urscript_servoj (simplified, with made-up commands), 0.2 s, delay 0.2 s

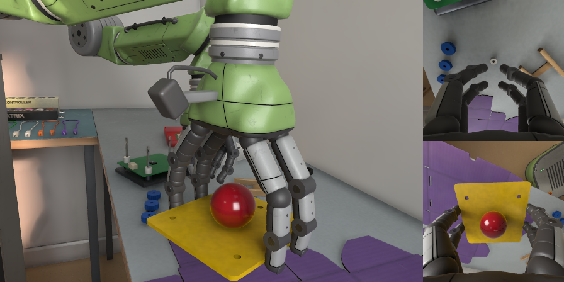R joints 6 18 31 52 136 125 -19, 588 -255 115, 0 0 -100, -85 52 0, 110, tips 19 -63 147, 18 63 147, -18 63 147, -18 -63 147. L joints -22 -1 32 65 39 -111 -77, 494 18 48, 7 -8 -99, 72 70 0, 20, tips 18 18 146, 18 -18 146, -18 -18 146, -18 17 146. Torso joints 764. Base. Camera 632 -545 270, -22 94 -26, 97 24 4
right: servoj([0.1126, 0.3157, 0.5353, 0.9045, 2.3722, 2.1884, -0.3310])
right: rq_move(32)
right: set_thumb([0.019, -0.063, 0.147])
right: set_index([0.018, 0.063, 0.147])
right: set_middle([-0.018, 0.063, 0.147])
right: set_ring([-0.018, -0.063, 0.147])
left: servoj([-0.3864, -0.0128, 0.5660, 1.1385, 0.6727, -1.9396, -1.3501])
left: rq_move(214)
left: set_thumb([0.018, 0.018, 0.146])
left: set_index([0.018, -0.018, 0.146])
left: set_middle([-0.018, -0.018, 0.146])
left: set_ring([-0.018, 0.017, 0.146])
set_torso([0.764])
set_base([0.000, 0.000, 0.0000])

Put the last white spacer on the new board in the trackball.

right: servoj([0.1125, 0.3165, 0.5356, 0.9038, 2.3716, 2.1895, -0.3316])
right: rq_move(61)
right: set_thumb([0.019, -0.048, 0.149])
right: set_index([0.018, 0.035, 0.149])
right: set_middle([-0.018, 0.035, 0.149])
right: set_ring([-0.018, -0.031, 0.149])
left: servoj([-0.3868, -0.0002, 0.5359, 1.1233, 0.6475, -1.8907, -1.3730])
left: set_thumb([0.018, 0.019, 0.146])
set_base([0.000, 0.000, 0.0002])
